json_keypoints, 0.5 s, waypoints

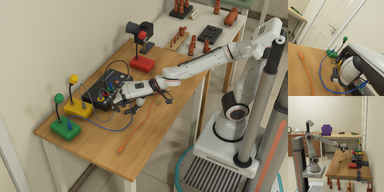R 507 328 77, 37 31 -88, 66 58 48, 8, tips 24 45 154, 25 88 156, 9 62 105, -14 57 94, -30 55 84. Base. Camera -146 1281 1266, 35 -64 -69, -88 -48 0
{"arm": {"points": [462.4, 291.1, 182.3, 497.7, 320.0, 70.4, 516.2, 336.3, 84.0], "thumb": [24.2, 45.4, 154.2], "index": [25.3, 88.2, 156.2], "middle": [9.0, 61.5, 105.5], "ring": [-13.8, 57.1, 93.8], "little": [-29.9, 55.5, 84.4]}, "base": [0.0, 0.0, 0.000]}

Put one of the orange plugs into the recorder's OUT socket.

{"arm": {"points": [440.9, 355.0, 160.7, 439.0, 398.1, 47.8, 465.9, 403.7, 53.0], "thumb": [24.0, 45.2, 154.3], "index": [24.6, 87.9, 155.9], "middle": [8.9, 61.5, 105.6], "ring": [-13.9, 57.1, 94.1], "little": [-29.5, 55.4, 84.2]}, "base": [-0.1, 0.0, 0.000]}
